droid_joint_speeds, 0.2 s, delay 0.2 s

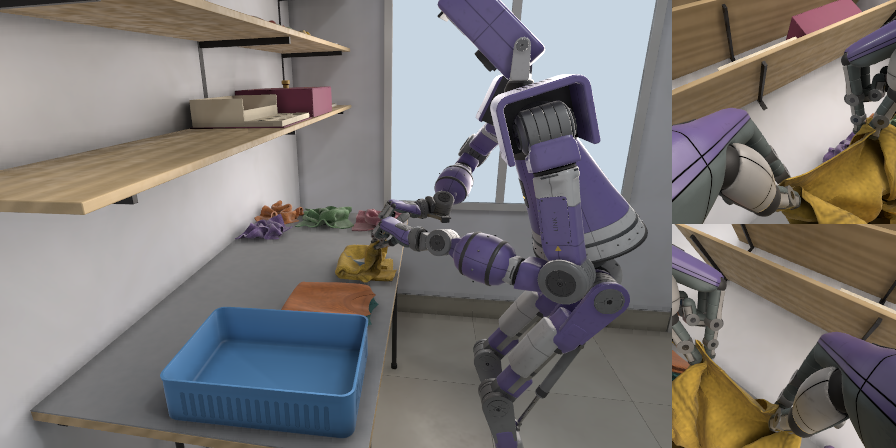R joints 46 64 -78 122 -73 -44 120, 427 -128 117, 67 32 -67, 60 29 74, 0, tips 15 38 126, 17 52 126, 6 45 63, -10 43 56. L joints 6 13 -27 119 -12 -13 15, 428 -6 117, 67 -34 -66, -59 30 -75, 0, tips 15 -37 126, 17 -52 126, 6 -45 62, -10 -43 55. Torso joints 452. Base. Camera 285 1160 569, 21 -93 -32, -98 -21 -3

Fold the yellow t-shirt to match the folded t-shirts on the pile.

[0.53, 0.07, -0.06, 0.10, 0.80, 0.21, -0.37, 1.00, 0.000, 0.000, 0.000, 0.000, 0.000, 0.000, 0.000, 0.000, 0.000, 0.000, 0.000, 0.000, 0.51, 0.06, -0.08, 0.09, 0.26, -0.61, 0.03, 1.00, 0.000, 0.000, 0.000, 0.000, 0.000, 0.000, 0.000, 0.000, 0.000, 0.000, 0.000, 0.000, -0.002, 0.000, 0.000, 0.00]
